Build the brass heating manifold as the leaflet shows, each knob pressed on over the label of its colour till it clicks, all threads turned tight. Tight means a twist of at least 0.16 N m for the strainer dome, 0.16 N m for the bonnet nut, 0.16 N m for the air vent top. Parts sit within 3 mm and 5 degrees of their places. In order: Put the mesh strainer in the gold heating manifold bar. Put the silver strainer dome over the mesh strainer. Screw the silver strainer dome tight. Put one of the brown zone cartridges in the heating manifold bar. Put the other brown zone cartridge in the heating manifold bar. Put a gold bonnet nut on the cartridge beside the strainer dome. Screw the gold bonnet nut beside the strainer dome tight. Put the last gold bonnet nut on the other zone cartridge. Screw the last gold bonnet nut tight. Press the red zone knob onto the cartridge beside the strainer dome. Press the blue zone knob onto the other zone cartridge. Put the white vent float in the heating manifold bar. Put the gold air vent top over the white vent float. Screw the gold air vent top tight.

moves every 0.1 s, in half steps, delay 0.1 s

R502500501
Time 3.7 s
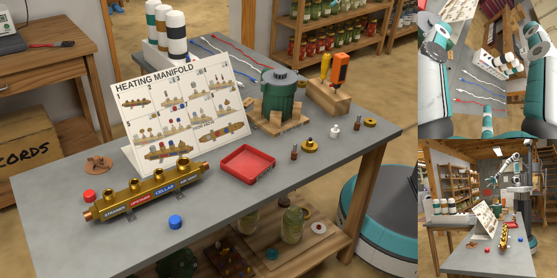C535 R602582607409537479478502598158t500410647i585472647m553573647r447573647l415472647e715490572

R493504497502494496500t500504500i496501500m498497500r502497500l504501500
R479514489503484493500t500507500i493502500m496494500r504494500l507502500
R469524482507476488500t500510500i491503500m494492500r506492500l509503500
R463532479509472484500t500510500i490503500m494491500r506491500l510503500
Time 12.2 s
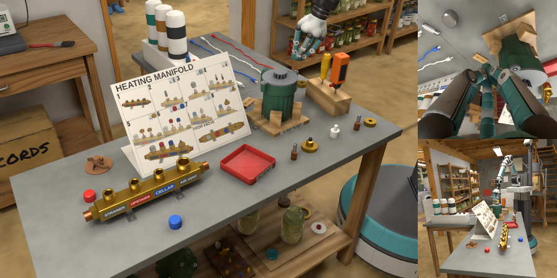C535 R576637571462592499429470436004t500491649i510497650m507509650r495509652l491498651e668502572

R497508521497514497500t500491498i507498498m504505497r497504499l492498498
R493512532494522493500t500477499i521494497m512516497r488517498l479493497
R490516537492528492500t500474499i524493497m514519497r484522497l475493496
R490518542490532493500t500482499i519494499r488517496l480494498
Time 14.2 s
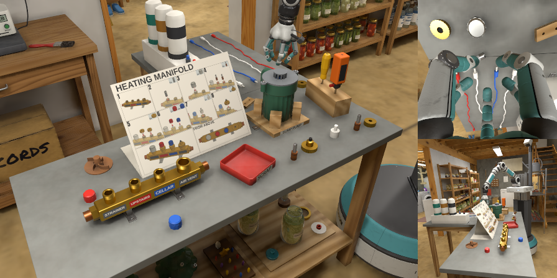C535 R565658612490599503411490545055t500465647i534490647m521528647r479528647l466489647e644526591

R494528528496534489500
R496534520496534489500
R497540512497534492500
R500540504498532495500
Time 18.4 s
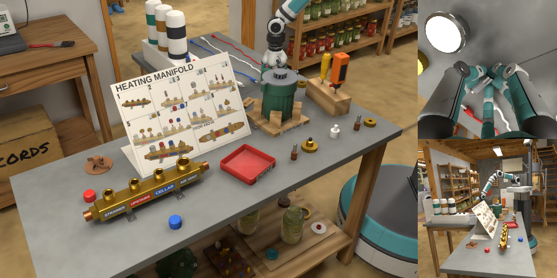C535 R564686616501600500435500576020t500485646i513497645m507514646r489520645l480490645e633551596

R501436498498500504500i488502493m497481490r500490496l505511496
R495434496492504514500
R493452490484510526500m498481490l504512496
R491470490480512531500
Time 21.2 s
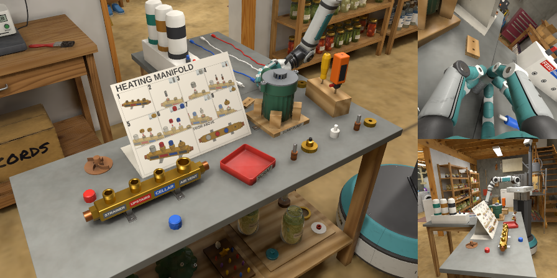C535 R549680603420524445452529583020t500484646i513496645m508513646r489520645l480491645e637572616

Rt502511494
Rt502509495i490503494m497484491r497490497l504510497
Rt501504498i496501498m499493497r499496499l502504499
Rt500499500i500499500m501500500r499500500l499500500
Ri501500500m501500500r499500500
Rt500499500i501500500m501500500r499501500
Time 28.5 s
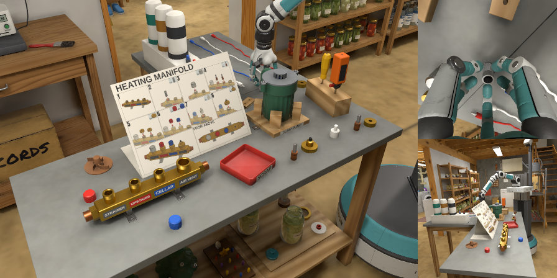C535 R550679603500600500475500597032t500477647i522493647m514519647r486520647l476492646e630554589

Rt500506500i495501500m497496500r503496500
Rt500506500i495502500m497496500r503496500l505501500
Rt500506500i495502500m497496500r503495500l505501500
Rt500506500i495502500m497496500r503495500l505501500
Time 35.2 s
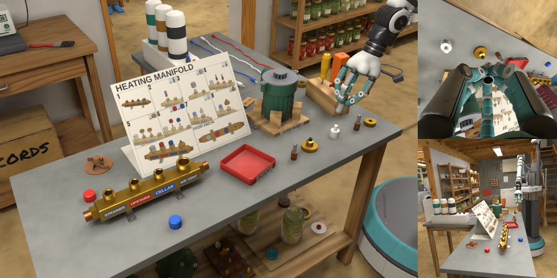C535 R600643500461591486408461500015t500487647i514496647m510514647r490513647l487496646e686506528

B468535457
B471531461
B474527466
Rt500515492i480509486l521506485 B478522472
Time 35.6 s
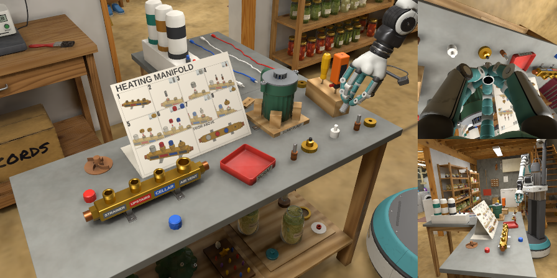C535 R603643500460591491409461512015t500487647i514496647m510514647r490513647l487496646e691506517

B484517478
B489511486
B495505494
B498504496
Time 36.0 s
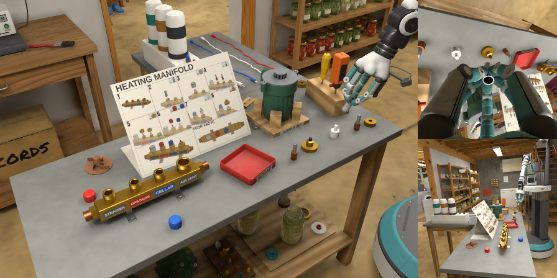C535 R605643500459591493410461517015t500487647i514496647m510514647r490513647l487496646e693506513

B499509492
B497517485
B496525479
B494532473
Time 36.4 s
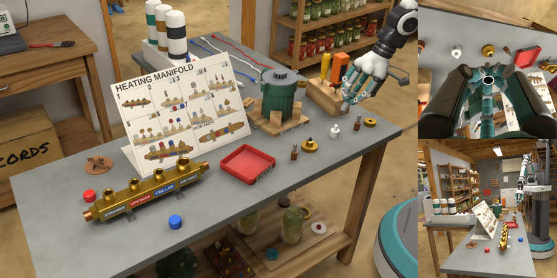C535 R602643500459591494410461520015t500487647i514496647m510514647r490513647l487496646e690506510

B493539468
B493544463
B493547459
B492550457
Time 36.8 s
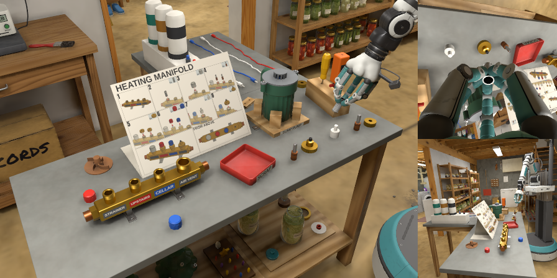C535 R595643499459591499413461529015t500487647i514496647m510514647r490513647l487496646e683506500

B492552455
B492553454
Rt501514492m485481485r518483485 B492552455
B492551457
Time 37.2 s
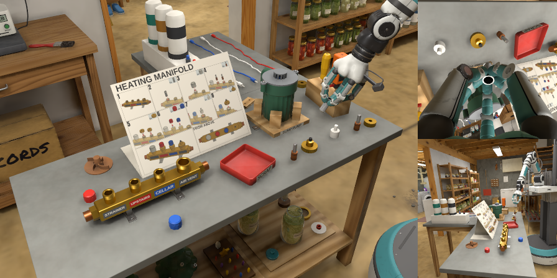C535 R585643501459591504417461541015t500487647i514496647m510514647r490513647l487496646e673506489

B493548459
B494544462
B494539466
B494533471
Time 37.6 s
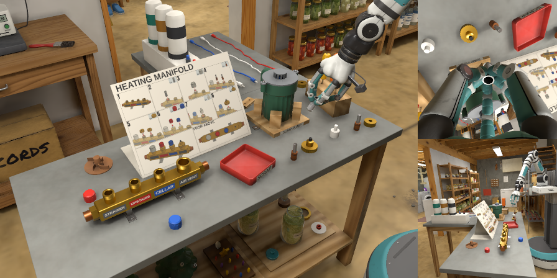C535 R576643503460591509423461550015t500487647i514496647m510514647r491513647l487496646e663506481

B495526477
B497518484
B498511491
hold
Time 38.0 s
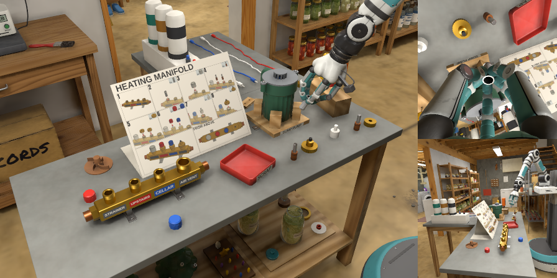C535 R572643504461591512426461555015t500487647i514496647m510514647r491513647l487496646e658505478

B500504500
B500510500
B500517500
B500524500
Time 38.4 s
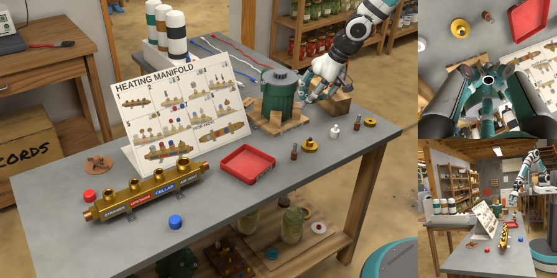C535 R570642504460591512426461555015t500487647i514496647m510514647r491513647l487496646e654506476

Rt501514492i480508487l520507486 B501530500
B501535499
B500540499
B500544500
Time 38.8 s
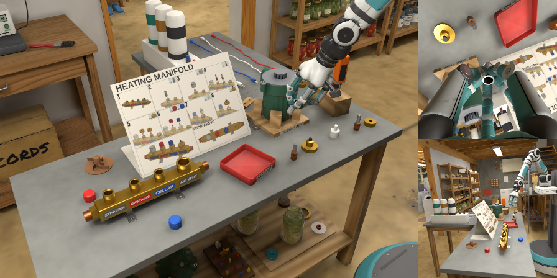C535 R558643496461591512426461555015t500487647i514496647m510514647r491513647l487496646e642506468

B500549500
B501552500
B501556499
B500558500
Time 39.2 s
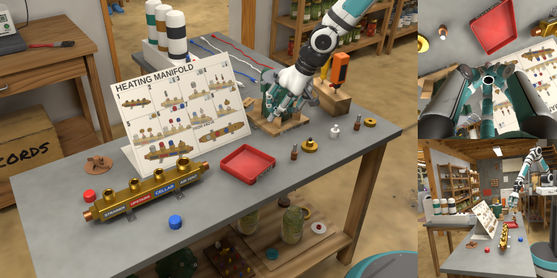C535 R540643485461591512426461555015t500487647i514496647m510514647r491513647l487496646e623506456

B500560500
B500562500
B501563499
B501562499
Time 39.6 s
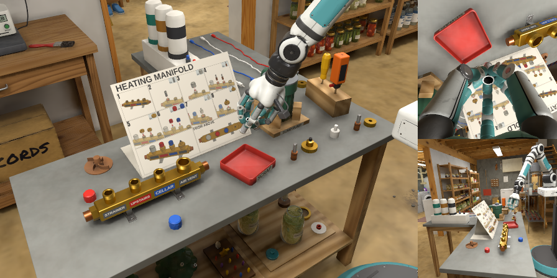C535 R518643471461591512426461555015t500487647i514496647m510514647r491513647l487496646e600506442

B501561500
B500560500
B500558499
B500555499
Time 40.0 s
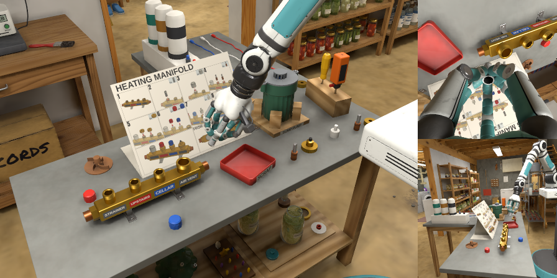C535 R495643458461591512427461556015t500487647i514496647m510514647r491513647l487496646e578506429

B500551500
B501548500
B501544500
B500539500
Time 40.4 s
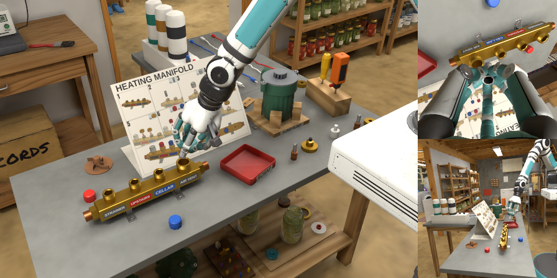C535 R477643446461591512427461556015t500487647i514496647m510514647r491513647l487496646e560506418

B500533500
B500527500
Rt501514492m484481484l520506486 B500521500
B500516500
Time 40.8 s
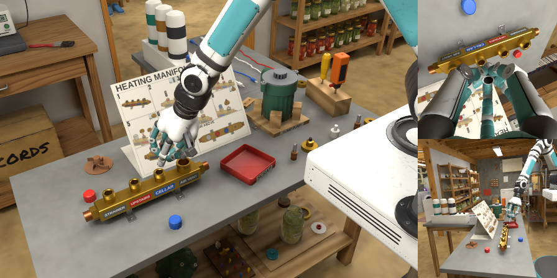C535 R465643439461591512427461556015t500487647i514496647m510514647r491513647l487496646e550505411

B500509500
hold
hold
Rt501514492
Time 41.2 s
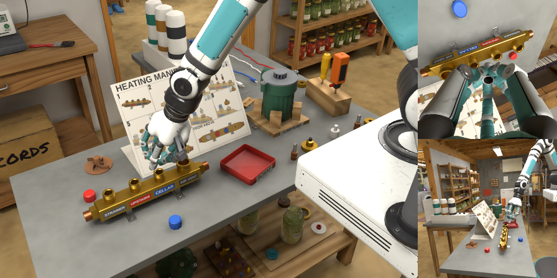C535 R462643437461591512427461556015t500487647i514496647m510514647r491513647l487496646e548505410

Rt501514492
Rt501514492
Rt501514492
Rt501514492
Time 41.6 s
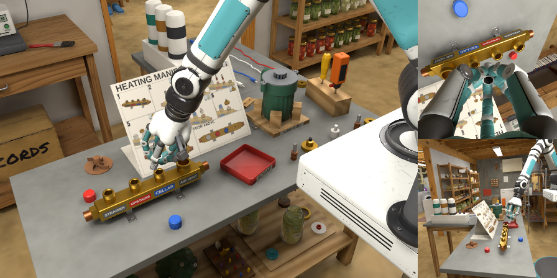C535 R462643437461591512427461556015t500487647i514496647m510514647r491513647l487496646e548506410

Rt501514492
Rt501514492r517482485
Rt501514492
R496498498499498497500t501514492
R480498496499494488500t501514492
R461498494498490479500t501514492
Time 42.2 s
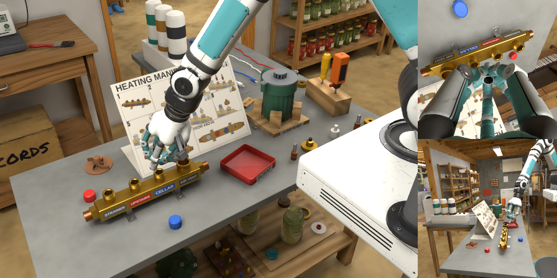C535 R461643437462592511425463555015t500487647i514496647m510514647r491513647l487496646e546507410

R442500492497486472500t501514492
R428500490497482472500t501514492
R412500486499476478500t501514492
R405500482499474482500t501514492
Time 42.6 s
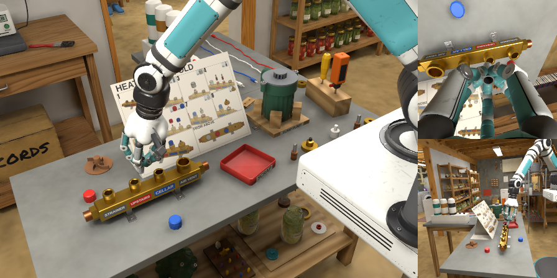C535 R448643435480598506414479546015t500487647i514496647m510514647r491513647l487496646e534517411

R415500485497476481500t501513492
R429500488496480479500t501513492
R447508492495484481500t501513492i480509487
R464518493498486486500t501513493
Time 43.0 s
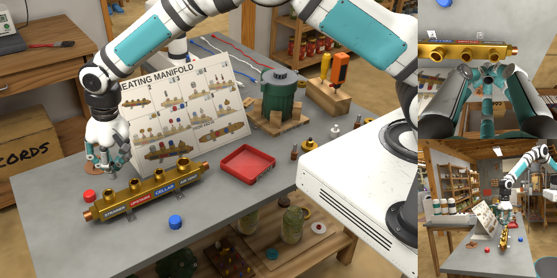C535 R430644432495600501405495531015t500487647i514496647m510514647r491513647l487496646e520535411

R482514496499490493500t501513493m483481484
Rt502513493
Rt502513493
Rt502513493
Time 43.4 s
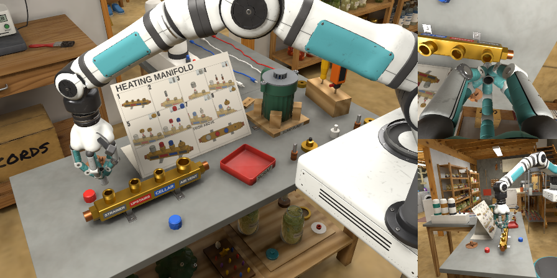C535 R427647432500600500403500525015t500487647i514496647m510514647r491513647l487496646e518541412

R503500499t502513493
R504514500t502513493
R507530499t502513493
R507534499t502513493m484481484
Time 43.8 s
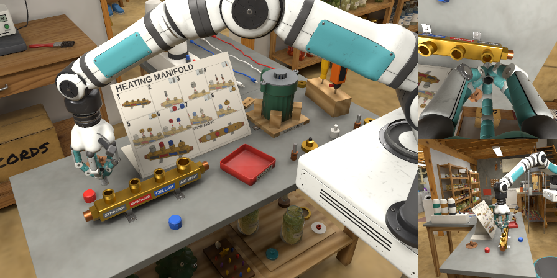C535 R427649432500600500403500525015t500487647i514496647m510514647r491513647l487496646e517542412

R505526498t502513493
R504520500t502513493
R503516499t502513493
R503510499t502513493
